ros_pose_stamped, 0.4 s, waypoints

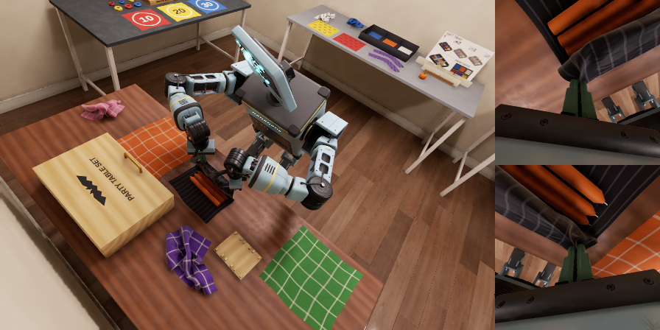R 483 -93 87, -20 0 -98, 67 -73 -14, 2. L 486 98 88, -20 -1 -98, -70 -70 15, 2. Base. Camera 1048 412 1005, -58 -29 -76, -63 75 19
right_pose: {position: {x: 0.4826, y: -0.0932, z: 0.0869}, orientation: {x: -0.925, y: -0.366, z: 0.096, w: 0.036}}
right_gripper: {position: 0.0022}
left_pose: {position: {x: 0.4859, y: 0.0980, z: 0.0876}, orientation: {x: 0.916, y: -0.388, z: -0.091, w: 0.042}}
left_gripper: {position: 0.0022}
base: {forward: 0.0000, left: 0.0000, turn_left: 0.000}

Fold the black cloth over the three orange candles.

right_pose: {position: {x: 0.5120, y: -0.0937, z: 0.0824}, orientation: {x: -0.927, y: -0.357, z: 0.109, w: 0.035}}
right_gripper: {position: 0.0000}
left_pose: {position: {x: 0.5185, y: 0.0988, z: 0.0831}, orientation: {x: 0.912, y: -0.395, z: -0.101, w: 0.045}}
left_gripper: {position: 0.0000}
